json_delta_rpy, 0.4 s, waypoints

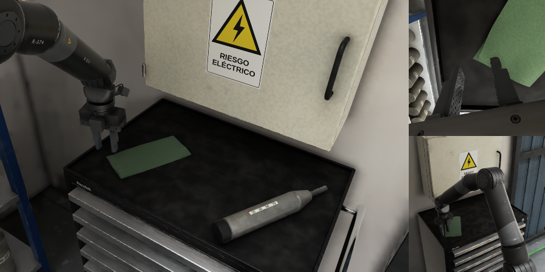R 513 -331 42, 0 -1 -100, -46 -89 1, 36. Camera -328 -345 686, 77 -24 -59, -26 -96 7

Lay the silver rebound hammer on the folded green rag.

{"arm": {"position": {"x": -7.4, "y": -13.0, "z": 3.7}, "rotation": {"roll": -0.7, "pitch": 0.8, "yaw": -0.1}}}
